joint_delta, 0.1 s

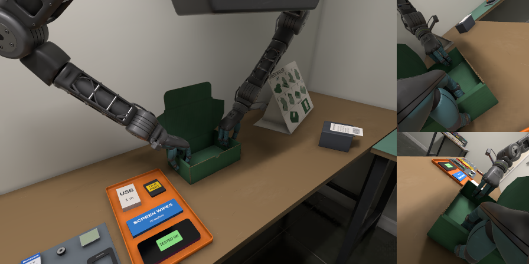R joints 48 45 -126 105 1 -9 26, 166 -103 47, 2 6 -100, -9 99 6, 12, tips 16 33 124, 23 60 124, 5 59 125, -10 41 62. L joints 53 45 -138 109 -42 -19 76, 147 131 46, 3 -3 -100, -6 100 -3, 11, tips 14 -33 124, 22 -59 124, 4 -59 124, -10 -43 58. Torso joints 597. Base. Camera -444 401 513, 76 -45 -46, -53 -85 -4

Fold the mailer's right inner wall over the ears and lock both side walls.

R509504494510503497500513t500495500i500507501m501508500r500499503 L496513513511527505463515t500507500i501492500m501492500r500502505 B500500500
